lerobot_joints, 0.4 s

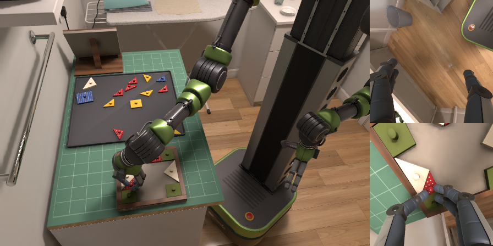R joints -17 36 55 -38 -77 -108, 692 -98 43, 0 0 -100, -63 77 0, 10, tips 0 -14 145, 12 13 146, -12 12 147. L joints -11 -43 135 0 -109 28, 213 240 21, 36 24 -90, -89 -20 -41, 126, tips 0 75 145, 12 -74 147, -12 -74 147. Torso joints 658. Base. Camera 895 369 870, -47 -50 -73, -76 64 5
{"right_j1.pos": -17.4, "right_j2.pos": 35.7, "right_j3.pos": 55.4, "right_j4.pos": -37.8, "right_j5.pos": -76.9, "right_j6.pos": -107.9, "right_grip.pos": 8, "right_thumb_x.pos": 0.0, "right_thumb_y.pos": -14.2, "right_thumb_z.pos": 145.2, "right_index_x.pos": 11.5, "right_index_y.pos": 12.8, "right_index_z.pos": 146.5, "right_middle_x.pos": -11.5, "right_middle_y.pos": 12.3, "right_middle_z.pos": 147.1, "left_j1.pos": -10.5, "left_j2.pos": -43.1, "left_j3.pos": 134.6, "left_j4.pos": 0.0, "left_j5.pos": -108.6, "left_j6.pos": 28.1, "left_grip.pos": 100, "left_thumb_x.pos": 0.0, "left_thumb_y.pos": 75.2, "left_thumb_z.pos": 145.4, "left_index_x.pos": 11.5, "left_index_y.pos": -74.1, "left_index_z.pos": 146.5, "left_middle_x.pos": -11.5, "left_middle_y.pos": -74.1, "left_middle_z.pos": 146.5, "t1.pos": 657.6, "forward.pos": 0.0, "left.pos": 0.0, "turn_left.pos": 0.0}

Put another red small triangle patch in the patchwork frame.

{"right_j1.pos": -17.0, "right_j2.pos": 34.9, "right_j3.pos": 60.0, "right_j4.pos": -37.4, "right_j5.pos": -80.1, "right_j6.pos": -110.2, "right_grip.pos": 8, "right_thumb_x.pos": 0.0, "right_thumb_y.pos": -14.2, "right_thumb_z.pos": 145.5, "right_index_x.pos": 11.5, "right_index_y.pos": 12.9, "right_index_z.pos": 146.6, "right_middle_x.pos": -11.5, "right_middle_y.pos": 12.5, "right_middle_z.pos": 147.1, "left_j1.pos": -10.5, "left_j2.pos": -43.1, "left_j3.pos": 134.6, "left_j4.pos": 0.0, "left_j5.pos": -108.6, "left_j6.pos": 28.2, "left_grip.pos": 100, "left_thumb_x.pos": 0.0, "left_thumb_y.pos": 75.2, "left_thumb_z.pos": 145.4, "left_index_x.pos": 11.5, "left_index_y.pos": -74.1, "left_index_z.pos": 146.5, "left_middle_x.pos": -11.5, "left_middle_y.pos": -74.1, "left_middle_z.pos": 146.5, "t1.pos": 657.6, "forward.pos": 0.2, "left.pos": 0.0, "turn_left.pos": 0.0}
